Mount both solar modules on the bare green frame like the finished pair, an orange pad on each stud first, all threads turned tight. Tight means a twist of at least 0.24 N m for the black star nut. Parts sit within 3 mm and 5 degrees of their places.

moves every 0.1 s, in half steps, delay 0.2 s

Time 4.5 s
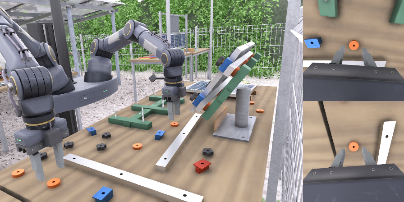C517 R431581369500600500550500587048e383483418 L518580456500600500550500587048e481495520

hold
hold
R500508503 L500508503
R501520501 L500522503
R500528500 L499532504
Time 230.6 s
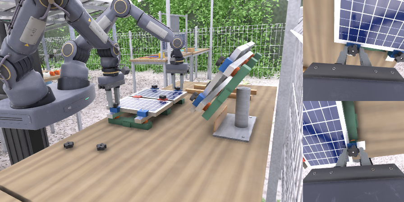C517 R457570472500600500443500418032e431465414 L531570532500600499411500545031e466466536

R497498497500506500500
hold
hold
R499498499500500500500
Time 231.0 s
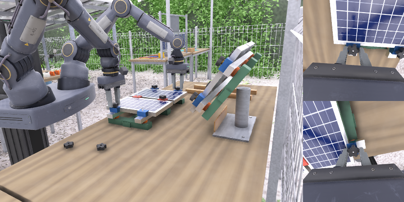C517 R457570472500600500437501422032e431464415 L531570532500600499414500552031e466467537

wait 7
R499498499500500500512 L497498500501502499513
hold
hold
hold
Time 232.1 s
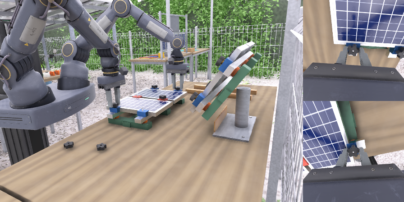C517 R457570472500600501437501422032e431465414 L531570532500600500415500552031e466467537

hold
hold
R497496500500502500504 L497494500
R494478497499506499500 L494478500500498500500
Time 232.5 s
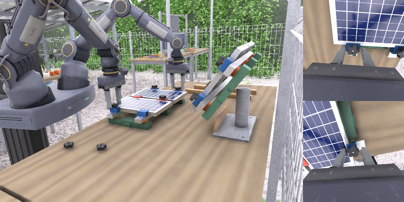C517 R457570472500600501437500422044e430465414 L531570531500600500415500553044e466466537

R490460491499518499500 L489458503500492500500
R482454478500544500500 L468440512500480500497
R476460467500568500500 L453438517500468500500
R474474463500580500500 L451456518500466500500
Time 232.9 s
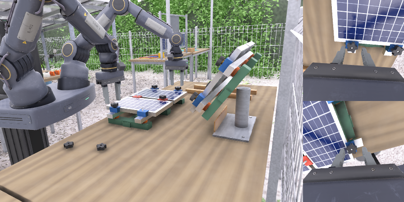C517 R455564470501600500428500430048e427461414 L529564532500600500413500549044e464464537

R474486460500586500500 L458476516499472501500
R474494460501586501500 L475490510499484501500
R473498462500584500500 L490496505500494500500
R473500462500584500500
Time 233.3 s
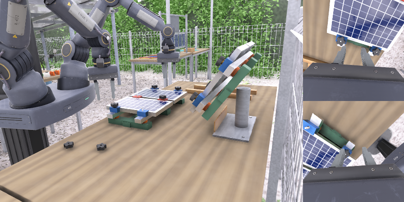C517 R451560463501600500403501476048e415452413 L521556535500600499404500529041e455454539

R471500460500584500500 L497498500
R471500460500584500500
R473498462500582500500
R473498462500584500500
